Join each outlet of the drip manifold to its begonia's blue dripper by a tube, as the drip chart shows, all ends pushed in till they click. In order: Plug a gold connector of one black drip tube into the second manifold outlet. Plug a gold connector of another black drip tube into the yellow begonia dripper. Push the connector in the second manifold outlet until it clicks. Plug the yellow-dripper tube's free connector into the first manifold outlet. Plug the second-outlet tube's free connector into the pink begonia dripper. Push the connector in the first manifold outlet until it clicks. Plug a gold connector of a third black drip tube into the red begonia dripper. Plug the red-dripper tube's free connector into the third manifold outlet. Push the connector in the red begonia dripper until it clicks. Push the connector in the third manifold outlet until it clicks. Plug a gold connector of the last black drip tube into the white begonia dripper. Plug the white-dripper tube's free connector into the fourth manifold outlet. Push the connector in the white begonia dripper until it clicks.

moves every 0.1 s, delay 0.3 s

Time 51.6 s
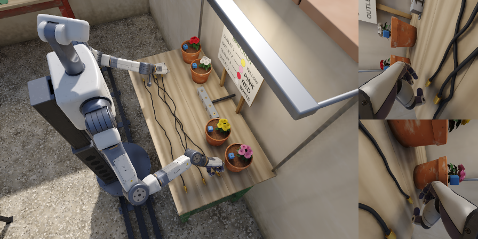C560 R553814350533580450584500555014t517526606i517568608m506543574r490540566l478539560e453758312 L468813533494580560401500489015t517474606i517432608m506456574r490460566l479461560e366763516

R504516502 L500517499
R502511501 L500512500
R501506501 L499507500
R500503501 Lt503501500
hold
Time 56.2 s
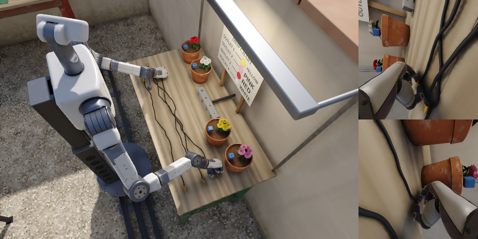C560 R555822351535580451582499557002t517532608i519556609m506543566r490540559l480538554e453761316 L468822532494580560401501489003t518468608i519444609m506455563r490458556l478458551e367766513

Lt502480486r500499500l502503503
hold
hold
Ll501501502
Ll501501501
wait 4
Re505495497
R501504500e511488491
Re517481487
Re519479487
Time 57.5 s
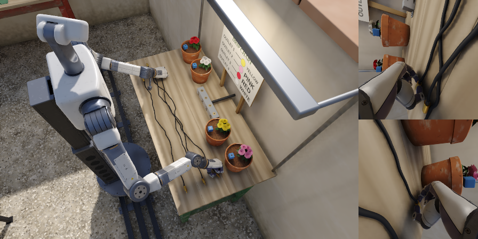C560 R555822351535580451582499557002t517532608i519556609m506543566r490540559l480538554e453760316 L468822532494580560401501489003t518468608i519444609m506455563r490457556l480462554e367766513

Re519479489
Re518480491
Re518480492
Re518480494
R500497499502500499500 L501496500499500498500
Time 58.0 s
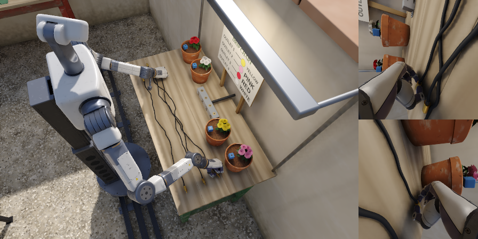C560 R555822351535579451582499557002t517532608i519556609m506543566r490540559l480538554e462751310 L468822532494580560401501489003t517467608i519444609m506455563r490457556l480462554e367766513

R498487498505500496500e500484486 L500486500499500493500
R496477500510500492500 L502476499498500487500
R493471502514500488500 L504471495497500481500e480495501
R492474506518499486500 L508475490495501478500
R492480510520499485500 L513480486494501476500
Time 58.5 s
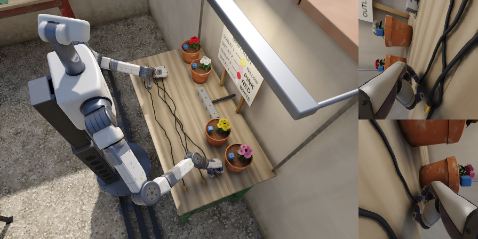C560 R555817351540581457582489557002t519532608i519555609m506543566r490540559l480538554e464743305 L469816532503581558401511489003t518467608i519444609m506455563r490457556l480462554e363765514

R493485513521500486500 L517484485493500475500
R493486514522501487500 L518485484492499475500
R493485514523501487500 L519486484491499475500
R492485514523501488500e462529510 L519487483490499475500
R491485515524502489500e461532517 L521490482489498476500
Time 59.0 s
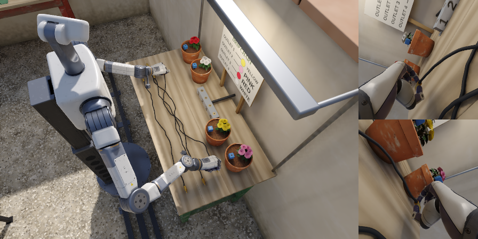C560 R552808357557580482576457548002t519532609i519555609m506543566r490540559l480538554e452745300 L476808526532580550411544487003t518467608i519444609m506455563r490457556l480462554e356768506

R492484515524502490500e461534523 L523493481489497477500
R493486514523503491500e463533527 L523495482489497479500e521521432
R494488513520503493500e470528526 L521497483489497482500e523515438
R494488513519503494500 L520496484489497484500e523508452
R493486515520504495500 L522496482488496483500e521504479
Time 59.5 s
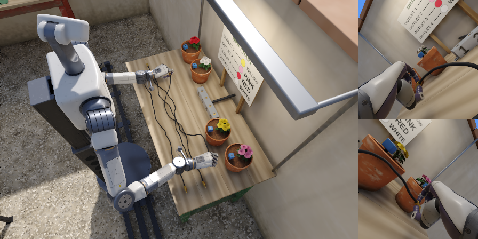C560 R548799365570570511567429521002t520532609i519555609m506543566r490540559l480538554e434760307 L488802516562569538436572472003t518467608i519444609m506455563r490457556l480462554e361779480

R492484517523505496500 L526494480486495482500e519501510
R492482519524506497500 L529492478484494480500e521500525
R492481520525506498500 L531492477482494481500e528499522
R492480521525507500500 L532493475480493483500e533499510
R492480521524508502500 L533492474480492486500e537499502
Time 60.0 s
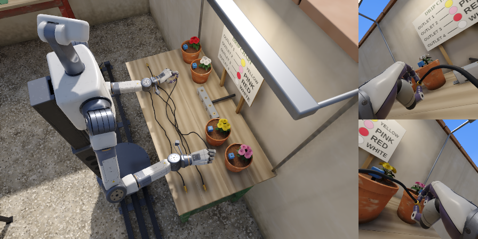C560 R545793372576560527563423493002t520532609i519555609m506543566r490540559l480538554e424769318 L499800508576558530458578454003t518467608i519444609m506455563r490457556l480462554e371781473

R492480521524509504500 L533492473478491488500e540498494
R492479522523509506500 L534492473478491490500e542497490
R492478523522509508500 L534492472477491493500e542494487
R492478523521508511500 L533491471476492496500e542492486
R492478523520508514500 L532490470475492499500e541490486
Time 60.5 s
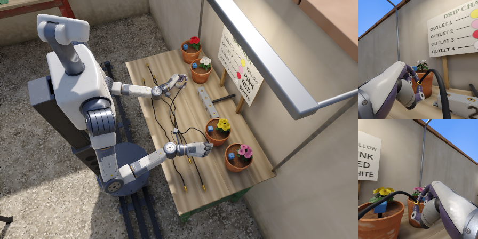C560 R541782384578549539563438453002t520532609i519555609m506543566r490540559l480538554e419775331 L517795494586547522486562423003t518467608i519444609m506455563r490457556l480462554e388780474

R493478522519507516500 L531490470475493501500e541488487
R495481524518506518500e521507520 L531495472475494503500e542486489
R500485524516505519500e529505521 L533501474475495504500e542482493
R509496526513503517500e533505524 L532513482479497505500e541481501
R519507525510501514500e536501520 L530522491484499505500e537480508
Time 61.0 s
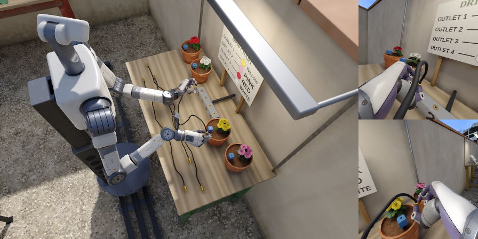C560 R537772395570554546566473430002t520532609i519555609m506543565r490540559l480538554e423778341 L532792480584553512497527404003t518467608i519444609m506455563r490457556l480462554e408775468

R521513521507500510500e534498509 L523525499489500504500e529482511
R517510514505500507500e527496504 L517519502492500502500e522485510
R509506507e514498502 L508510501e512491506
Re506500502 Le505496503
hold
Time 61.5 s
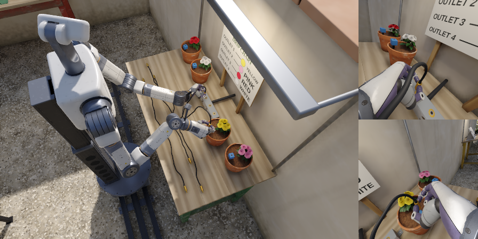C560 R544775405561560552568495427002t520532609i519555609m506543565r490540559l480538554e438779348 L543801477581559502499506400003t518467608i519444609m506455563r490457556l480462554e424766471

hold
hold
hold
R501506500498498497500 L502505500502500498500
R501511500497495495500 L503509500503501496500e505496503
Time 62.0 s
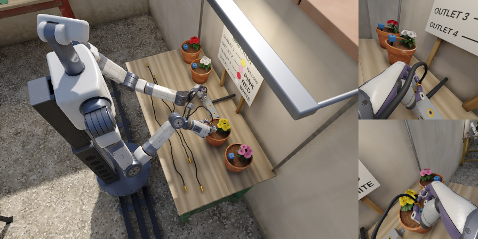C560 R545775405560560553568496427002t520532609i519555609m506543565r490540559l480538554e439779349 L544801477581559501499504400003t518467608i519444609m506455563r490457556l480462554e425765472

R501513500497495495500 L503511500e506495505
R501510499 L502509501501501498500e505496506
R501508500 L501509500e504497503
R500508500 L500508500e504497503
L499506500
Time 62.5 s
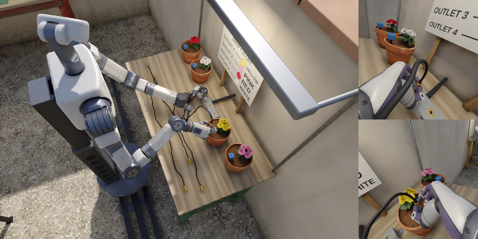C560 R545779405561558554571490430002t520532609i519555609m506543565r490540559l480538554e437778346 L545805477583556502498507400003t518467608i519444609m506455563r490457556l480462554e427764473

R500505500
hold
hold
hold
hold
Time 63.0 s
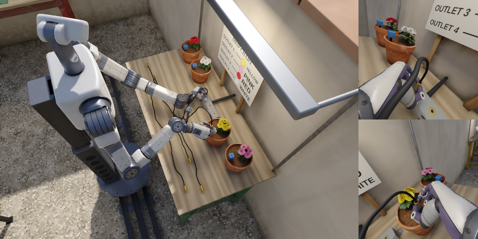C560 R545781405561558554571490430002t521532608i519555609m506543565r490540559l480538554e437778346 L545806477583555502498507400003t519467608i519444609m506455563r490457556l480462554e428763474

hold
hold
hold
hold
hold
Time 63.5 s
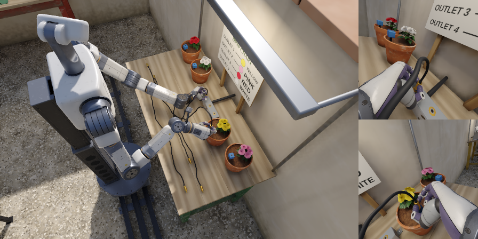C560 R545781405561558554571490430002t521532608i519555609m506543565r490540559l480538554e437778345 L545806477583555502498507400002t519467608i519444609m506455563r490457556l480462554e428763474

R500504501497500500500 L500505500501500501500
R500506501494500500500 L501507500502500502500e505496499
R500508501493500500500 L501508499503500503500e508494499
R501511501494500501500 L501510499503500504500e508494499
R501513501495500502500 L501512499502500504500e507495498
R501515501496500502500 L501514499502500504500e507495497
R501515501497500502500 L501515499e507495497
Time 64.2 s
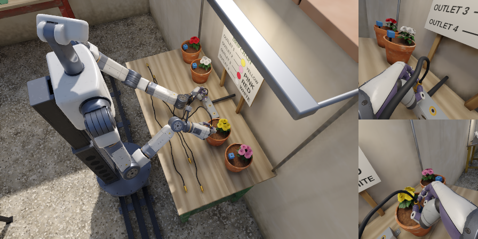C560 R545781405562560550571485431002t521532608i519555609m506543566r490540559l480538554e437778346 L545807477582557503497510401002t520467608i519444609m506455563r490457556l480462554e430761474

R502515502 L501515499501500503500e506496497
R502512502498500502500
hold
L500512499l499500500
hold
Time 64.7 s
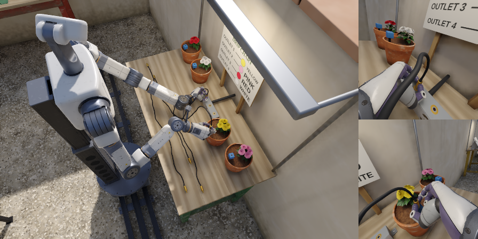C560 R545783405562563548571482432001t524533607i519555609m506543566r490540559l480538554e437778346 L545809477581559505497513401001t523466606i519444609m506455563r490457556l480462554e433759474

hold
R501507501 L500507500t498490495i502513493
R501503500 L500503500t500501500i500501500e500500504
R500502500 L501502501t500502500i499498500e500499504
Lt500504500i499496500e502498502
Lt498509500i498488499m500501503r500501502l501500502
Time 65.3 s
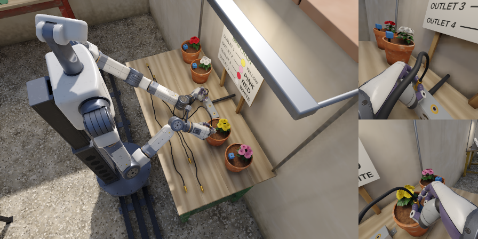C560 R545783405561564547571482432001t524533607i519555609m506543566r490540559l480538554e438778346 L545809477580560505497513401001t523466606i520444609m506455563r490457556l478462554e433759475

L501500500t496511501i498488498m500501506r500503504l501499503
L501496500497503500500t495505501i498493499r500502508l501500503
L500491500494505500500t496500500m500500506
L499488500492507499500t498497500i500501500m500500506r500501505l500500502
L499487499492507499500r500500503
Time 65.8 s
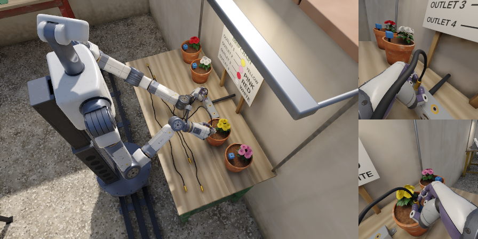C560 R545783405561564547571482432001t524532608i519555609m506543565r490540559l480538554e437778346 L545809477580560505497513401018t520477606i517431608m506457567r490459559l479462556e433759476

L500489500493506499500
L500492500495505499500m500500501l500499501
L500496500
hold
hold
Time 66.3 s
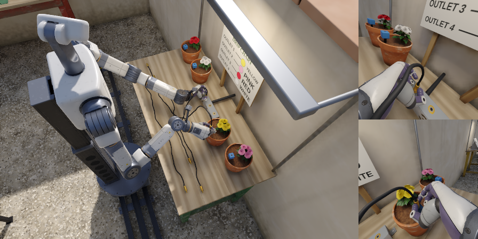C560 R545783405561564547571482432001t524532608i519555609m506543565r490540559l480538554e437778346 L545803476580559490487501401016t518475607i517432608m506457574r490460566l479462558e428761485

hold
hold
hold
L501502500
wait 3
L500500499500500501500t500494500i501506500
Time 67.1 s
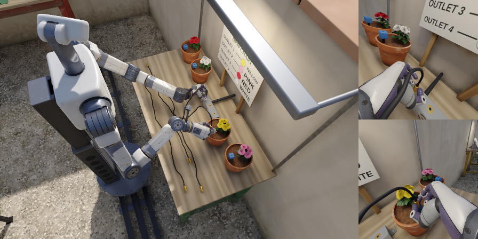C560 R545783405561564547571482432001t524533608i519555609m506543565r490540559l480538554e437778346 L545803476580559488485500401015t518474607i517432608m506457574r490460566l479461559e427761485

L500499499t500494499i501502499
L500499499t500491496i501508496m500500498r500500498l500500499
Lt500499500i500505500m500500501r499500500l500500501
Li500503501m500500501r500500501
Lt500501502i500502502r500500501
Lt500498501i500503501
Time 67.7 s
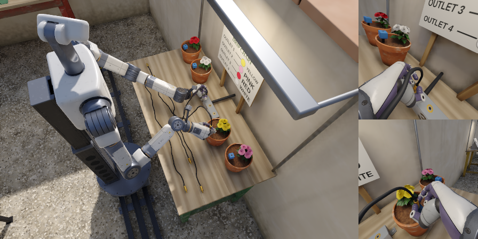C560 R545783405561564547571482432001t524532608i519555609m506543565r490540559l480538554e437778346 L545803476580559488485500401005t518467605i518437606m506457573r490460565l478461559e427761485

L500501500t500496500
L500504500t500493497i501507497m500500499r500500499l501500499
L500506500t500498500i500501500m500499500r499500500l501500500
L501507500t500497498i501505498m500500499r500500499l500500499
L501507500t500497498i501505498m500500497r500500497l500500497
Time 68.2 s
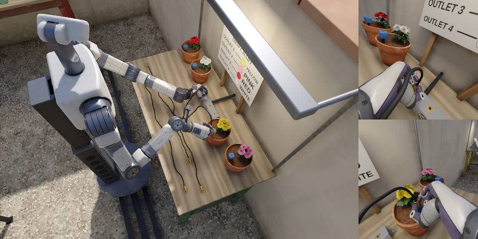C560 R545783405561564547571482432001t524533608i519555609m506543565r490540559l480538554e437778346 L545803476580559488485500401000t518464606i518443608m506457574r490460566l479461560e427761485

L502509500l501500497
L501512499t500497499i501504499m500500497r500500497
L501514499t499498500i500503500m500500497r500500497l501499498
L501514499t499499500i500502500m500500497l500500498
L499514499m500500497r500499498l500500498
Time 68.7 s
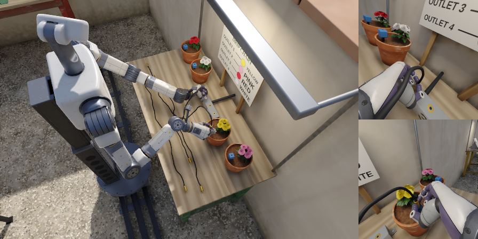C560 R545783405561564547571482432001t524533608i519555609m506543565r490540559l480538554e437778346 L546804476580559488485500401000t519464605i519444606m507457571r490460563l479461557e428761484

L498513498t499500501i500501501l500499499
L497510499m500499500r500499500l500499500
L497510500m500500501
L498510502t499499501
L500510502
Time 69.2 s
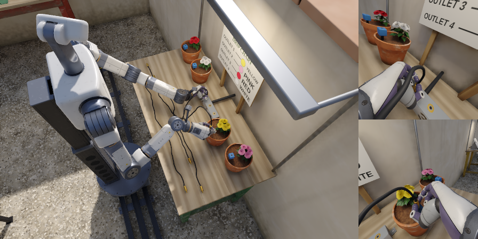C560 R545783405561564547571482432001t524533608i519555609m506543565r490540559l480538554e437778346 L546805476580559488485501401000t519464605i519444606m507456567r490459560l479460554e428761483

L501510501
L501510499t498500501
Lm500500501
Lr500500501l500501501
Li499501501
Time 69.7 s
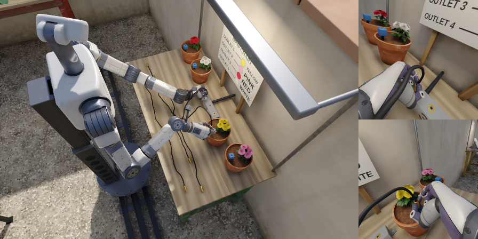C560 R545783405561564547571482432001t524533608i519555609m506543565r490540559l480538554e438778346 L546805476580559488485500401000t519464605i520444606m507456568r490459561l479460555e428761483

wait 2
Rt498511494i503488492l499500500 L500506499t499501501i500500501m500500501r500500501
R501502500t500500499i500499500l500500501 L500503500t499505502i499495502m500500502r500500502l501500502
Rt500498500i500502500l501500500 L500503500t498508503i498490502m500501503l501501502
Rt501495501i500504500l501500500 Lt498508501i498488502m500501503r500500502l500500503
Rt498490500i499513499m500500502r500500502l500500501 Lt499506501i498488502m500500502r500500502l500500502
R499501499t496489500i499514498m500500505r500500503l500500503 L499499500t500503500i499495500m500499502
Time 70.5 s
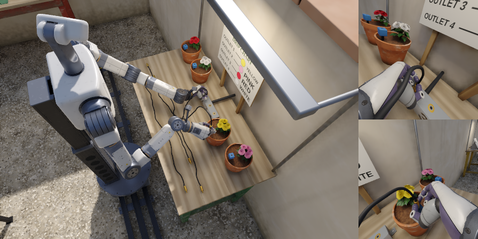C560 R545783405561564547571482432002t524532608i518555610m506543565r490540559l479538554e437778346 L546805476580559488485500401002t518466606i519443606m507457570r490459563l479461557e428761484

R494498495t494496499i499509498m500500506r500500504 L492497501t500502500i500499500r500500502e494502510
R487495490t495502498i499502499m500500506r500501503 L483494503r500501501
R478489484499500500500t497505499r500501503l500500501e485497481 L471488505501501501500i500501500
R471482478497499501500r500500502l500500501e482494473 L461480507503502503500
R468472473492497503500r500500502l500500501e489490465 L455469510507506507500
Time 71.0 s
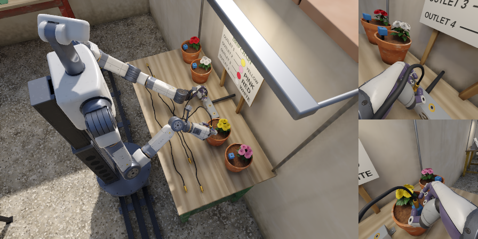C560 R544783404560565547571482432019t520522608i517569607m506543571r490540563l479538557e436778344 L544805476580559488485500401015t517474607i517431608m507456574r490459566l479461559e426762487

R470467470487494505500m500501501e500486460 L454463514511509512500
R483481469482491507500l500501501 L456474520515512517500
R496503467478489508500 L459491526517514519500
R505519465476488509500l500501501 L461503530518515520500e478482543
R506523465476488509500 L463506531518515520500
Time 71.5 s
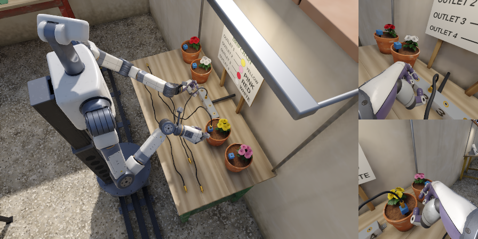C560 R530772391554574540577476440015t518526607i517569608m506544574r490541566l479538558e433773328 L522793482569571489475510404015t517474607i517432608m507456574r490460566l479461559e411763504

R505521465476488509500 L462506530518514521500
R503520464476488509500e514467463 L460506530518514521500
R502519463476489508500e514465465 L461506529517514520500
R501519462476489508500 L460507529517514520500
R500519462476489509500 L461507529517514520500
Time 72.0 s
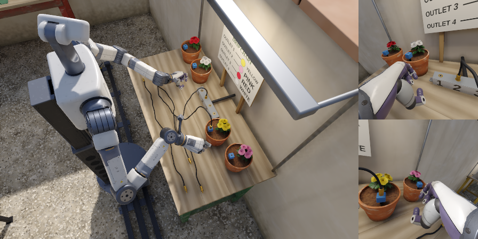C560 R531782373537592516590470468015t517526607i517569608m506544574r490541566l479539559e439760309 L503795496540592500448523418015t517474607i517432608m507456574r490460566l479461559e401755522

R501519462476488509500 L461507529518514520500e483476524
R501519463476489509500 L461508528518514520500
R500519463476489508500 L461508528518514521500
R500520463476489509500 L461508528517514521500
R500520463476488509500 L460508529517514520500
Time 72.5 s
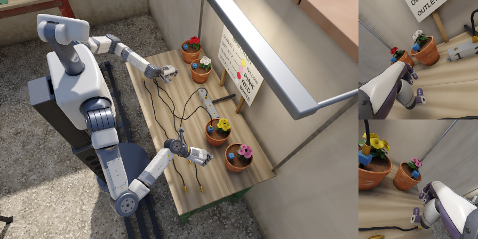C560 R531790356525596487596474494015t517526607i517569608m506544574r490541566l479539559e445744296 L484799509514597519426523437015t517474607i517432608m507456574r490460566l479461559e392744534

R501521464476488509500 L460509529518514520500
R501523465477489508500 L461510527517514520500
R501528471481491506500 L468516523514512517500e488489507
R501531479487494505500 L476523517511508512500e493496503
R500530489493497503500 L486526510506504507500
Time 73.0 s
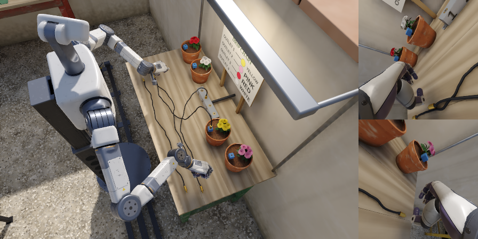C560 R531800337518587454598491520015t517526607i517569608m506544574r490541566l479539559e450734291 L465802523490588546408510462015t517474607i517432608m507456574r490460566l479461559e382736540

R501523496 L495523503
R500514500 L499514500
L500507499
L500501500
hold
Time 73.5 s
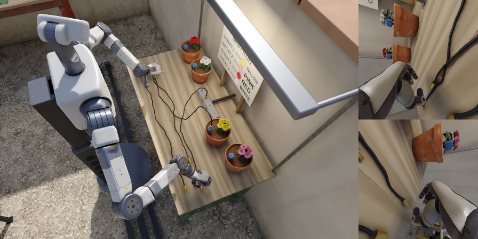C560 R532812329517580442596500528015t517526607i517569608m506544574r490541566l479539559e449739294 L456812529482579558404500472015t517474607i517432608m507456574r490460566l479461559e381737540

hold
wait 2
L501499499
hold
hold
L500499500
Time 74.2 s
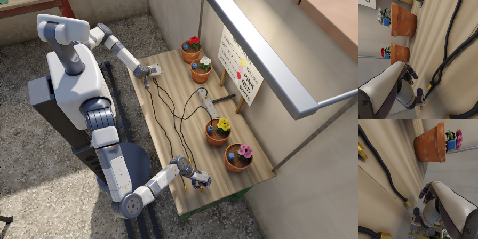C560 R532813329517580442596500528015t517526607i517569608m506544574r490541566l479539559e449739294 L456812529483580558404500471015t517474607i517432608m507456574r490460566l479461559e381737540

hold
hold
R499502500 L496507500500499499500
R499504500500499500500 L493513499500498499500
R499506500 L493518499
R500507500 L497516499
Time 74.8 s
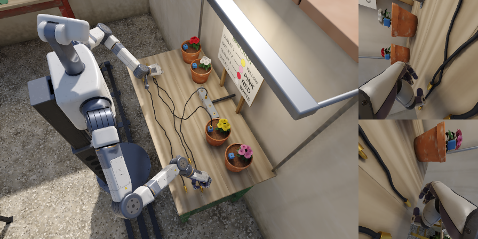C560 R532813329517580442596500528015t517526607i517569608m506544574r490541566l479539559e449739294 L456812529483580558404500471015t517474607i517432608m507456574r490460566l479461559e381737540

R500508501 L500513500
R500508501500499500500 L503509501
R500508500 L506505502500501500500
R500508500 L508502502500502500500
R499508500 L510500503500504500500
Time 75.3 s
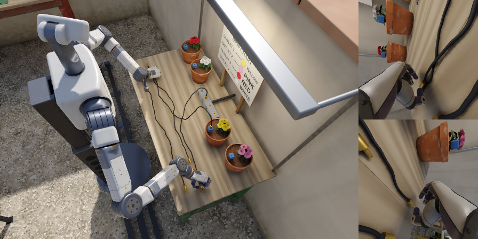C560 R531816330517580442596500529015t517526607i517569608m506544574r490541566l479539559e448741295 L454819529482580558405501470015t517474607i517432608m507456574r490460566l479461559e381740538

R500508500 L512500503500505500500
R500508500 L513500503500506500500
R500507500 L513501503500506500500
R500506500e502502502 L512501503500506500500e506496502
R500505500 L510502502500505500500
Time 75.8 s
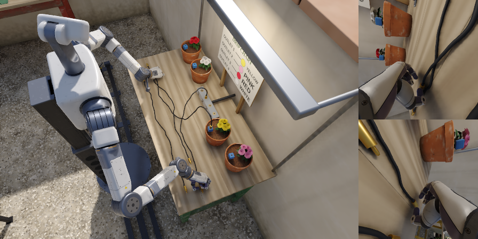C560 R531820329518580443596500529015t517526607i517569608m506544574r490541566l479539559e448743296 L459820530485580558403500475015t517474607i517432608m507456574r490460566l479461559e383740538

R500504500 L507504501500504500500
L504506500
R500501500 L502505500
hold
hold
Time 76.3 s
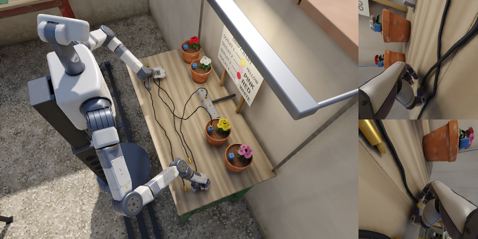C560 R531822330518580443596500529015t517526607i517569608m506544574r490541566l479539559e448744297 L464821531490580560401500483015t517474607i517432608m507456574r490460566l479461559e385739538

hold
hold
Rt500501500i500499500 L500500499500501500500t500499500i500502500
Rt500505500i500495500 L500500498500505500500t501495500i501505500
L500500497500508500500i501505500
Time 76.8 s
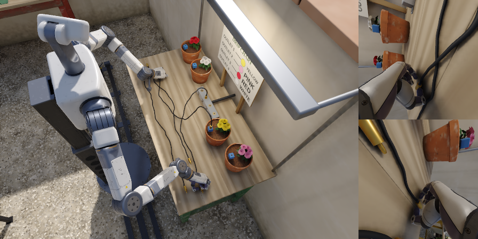C560 R531822330518580443596500529015t517526607i517569608m506544574r490541566l479539559e448744297 L464822531490580560401500483015t517474607i517432608m507456574r490460566l479461559e385740538

Ri500495500 L499500498500507500500i501505500
Ri500495500 Lt500498500i500505500
Ri500495500 L500501499i500505500
Rt500496500i501495500 Lt500498500i501505500
Ri501495500 Lt500497500i501505500
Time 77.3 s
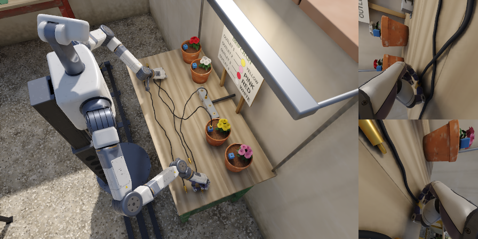C560 R531822330518580443596500529008t517531607i518564608m506544574r490541566l479539559e448744297 L464822530495580560400500491008t518470607i518438608m507456574r490460566l479461559e383739539

Rt500497500i501495500 Li501505500
Ri500495500 L499501500t501493496i501507496m500500499r500500499l500500499
Ri500495500 Lt502485491i503514490m500500497r500500497l500500497
Ri500495500 Lt503479487i505519485l501500497
Rt501508497i501494496m500500499r500500499l500500499 Lt502480488i504519486l501501496
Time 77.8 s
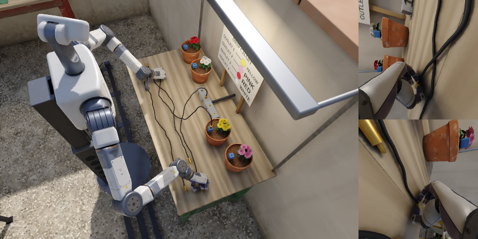C560 R531822330518580443596500529007t517528607i519556608m506544574r490541566l479539559e448744297 L464822530495580560400500491003t518468607i519443609m507456574r490460566l479461559e383739539

Rt502516493i503488491m500500497r500500497l501500497
Rt502520490i504485488
Rt502519489i504482486m500500497r500500497l501501497
Rt502519488i505480485m500500497r500500497l501500498
Ri505480484m500500497l500500498
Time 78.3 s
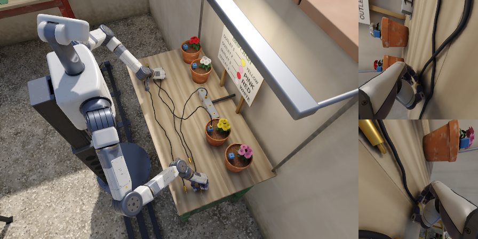C560 R531822330518580443596500529003t518531607i519555608m506544572r491541563l479539557e448744297 L464822530495580560400500491002t518466606i519442608m507456571r491460563l479462554e383739539

Rm500500497r499500497l500500498
hold
Rm500500497r500501497l500501498
hold
Rm500500497r500501498l500501498
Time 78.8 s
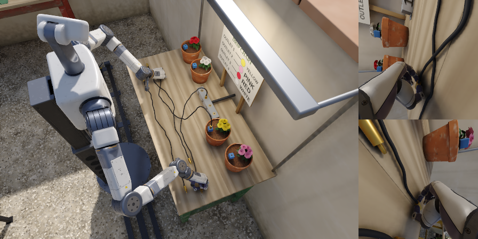C560 R531822330518580443596500529003t518532608i519556608m506544568r490540559l479540554e448744297 L464822530495580560400500491002t518466606i519442608m507456571r491460563l479462554e383739539

hold
Rm500501498r499501499l500501499
Rm500501498l502497503
Rr500501499
hold
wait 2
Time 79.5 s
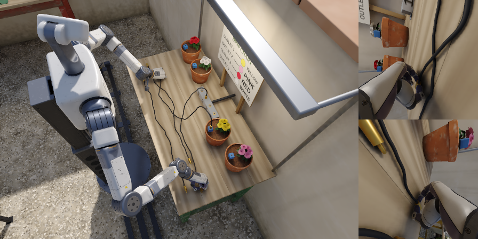C560 R531822330518580443596500529003t518532608i519556608m506545563r490542557l479539553e448744297 L464822530495580560400500491002t518466606i519442608m507456571r491460563l479462554e383739539

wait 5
R500492500501500497500 L500491500499500496500
R500482499504499493500 L501481500499500491500
R502473500507499488500 L504473501498501484500
R503472502510499486500 L507474500496501480500
R505475506513499484500 L513479499494500477500
